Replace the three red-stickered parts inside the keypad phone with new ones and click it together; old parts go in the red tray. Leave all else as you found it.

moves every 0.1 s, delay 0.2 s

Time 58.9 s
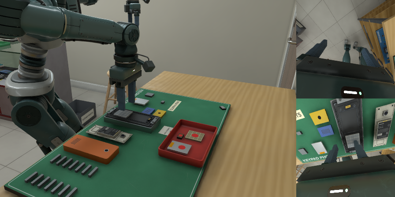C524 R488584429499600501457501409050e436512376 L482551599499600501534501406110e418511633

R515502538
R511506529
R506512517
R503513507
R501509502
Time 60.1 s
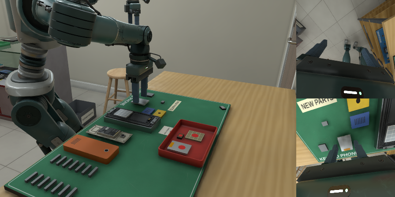C524 R496589451500600501457501409050e463518385 L482551599499600500534501406110e418511633

R500505500
R500505500
R500504499
hold
hold
R500500500500500500485
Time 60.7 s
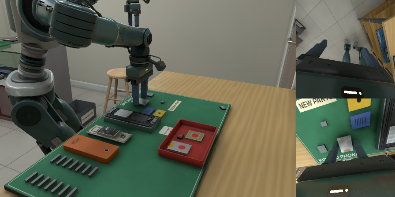C524 R496591451500600501458501409050e464518385 L482551599499600500534501406110e418511633

hold
hold
hold
hold
hold
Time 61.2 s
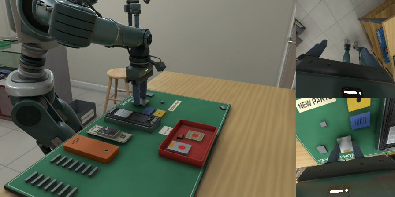C524 R496591451500600501458501409039e464518385 L482551599499600501534501406110e418511633

R500496500
R500491500
R500485496
R500481490
R501485476
R501492462
R501497453e460494486
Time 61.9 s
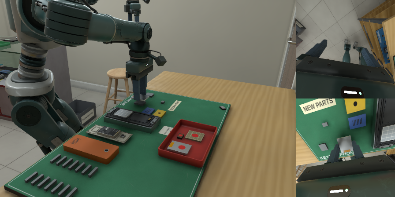C524 R496585449500600501457501409039e461517384 L482551599499600500534501406110e418511633

R501499450e461496489
R501500451e464497492
R500501455
R500503466
R500503479499500500500
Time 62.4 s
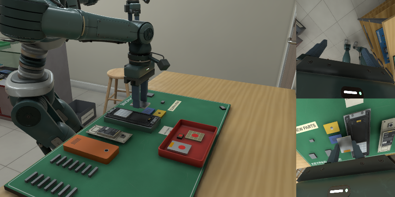C524 R497583425500600501458501409039e441514377 L482551599499600500534501406110e418512633

R500503491
R500504497
hold
hold
hold
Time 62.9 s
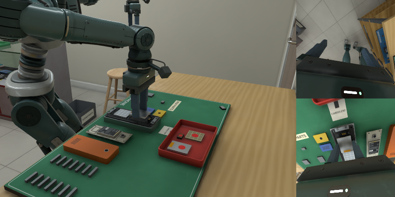C524 R497585415500600500458500409039e435512376 L482551599499600500534501406110e418512633

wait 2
R500501500
R500503500
R500505500
R500505500
R500505500
R500504499
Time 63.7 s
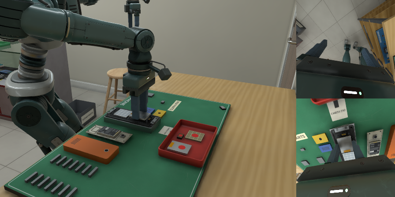C524 R497586415500600500458500409039e435512376 L482551599499600500534501406110e418512633

hold
hold
hold
hold
hold
